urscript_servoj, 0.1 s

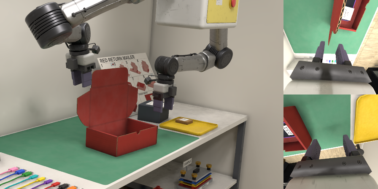R joints 10 41 -74 127 20 -90 81, 188 -145 118, 1 -1 -100, -7 -100 1, 66. L joints 40 59 -73 130 59 -78 -29, 323 217 246, -3 -17 -99, -99 12 1, 34. Torso joints 562. Camera -702 1506 546, 51 -84 -20, -85 -53 7
servoj([0.1788, 0.7161, -1.2885, 2.2137, 0.3519, -1.5638, 1.4141]) # right
rq_move(75) # right
servoj([0.7007, 1.0251, -1.2684, 2.2768, 1.0362, -1.3527, -0.5017]) # left
rq_move(162) # left
set_torso([0.562])

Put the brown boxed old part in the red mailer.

servoj([0.1441, 0.8944, -1.2509, 2.2415, 0.3933, -1.4252, 1.3606]) # right
servoj([0.7013, 1.0249, -1.2685, 2.2763, 1.0362, -1.3537, -0.5019]) # left
